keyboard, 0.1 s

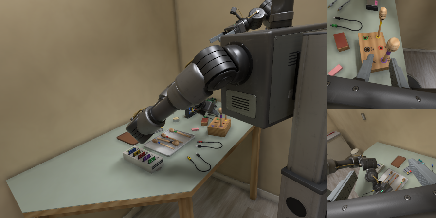R 252 37 999, -93 35 -12, -11 4 99, 110. L 220 401 968, 60 64 47, 61 1 -79, 34. Base. Camera 543, -4 34 94, 99 11 0

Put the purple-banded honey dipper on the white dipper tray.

L> d1 f2 s2
